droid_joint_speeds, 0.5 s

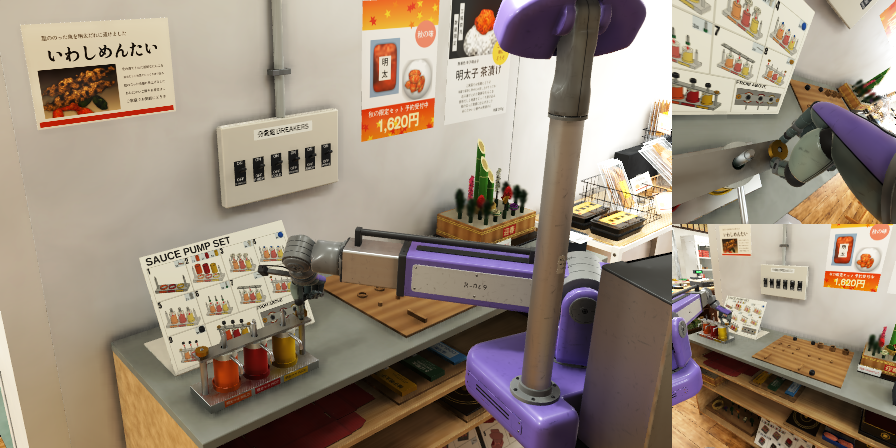R joints -53 92 103 -36 -86 83, 507 429 145, 0 1 -100, 87 -48 0, 5, tips 14 29 122, 16 66 123, 7 32 73, -8 28 66, -17 31 57. Torso joints 630. Base. Camera -859 899 925, 86 -35 -36, -38 -92 0

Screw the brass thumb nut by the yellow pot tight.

[0.00, 0.00, 0.063, 0.02, -0.34, 0.45, 1.00, 0.000, 0.000, 0.000, 0.000, 0.000, 0.000, 0.000, 0.002, -0.003, 0.000, 0.003, -0.005, 0.000, 0.000, 0.000, 0.000, 0.000, 0.000, 0.000]
